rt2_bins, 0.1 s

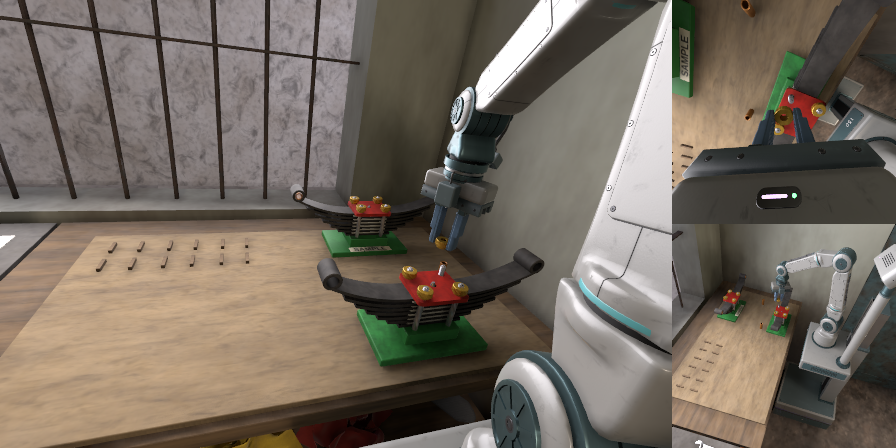R 413 -95 200, 0 0 -100, -89 -46 0, 26. Base. Camera -32 256 462, 86 -27 -44, -25 -96 11

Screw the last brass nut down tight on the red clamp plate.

0 126 127 121 128 129 131 214 128 128 128
